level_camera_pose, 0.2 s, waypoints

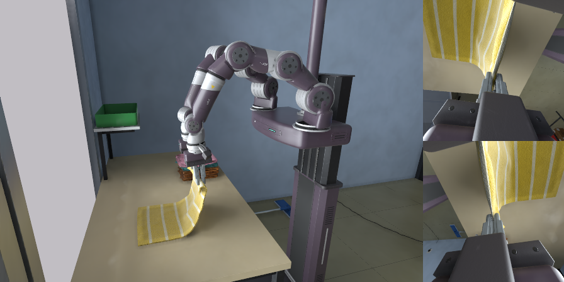R -78 436 1032, 8 99 6, -96 9 -27, 4. L -42 437 888, 9 100 1, 96 -9 28, 11. Base. Camera 639, 0 30 95, 100 0 0
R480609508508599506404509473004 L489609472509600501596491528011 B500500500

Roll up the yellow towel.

R476600505500600500404500473005 L484600469499600500596501528008
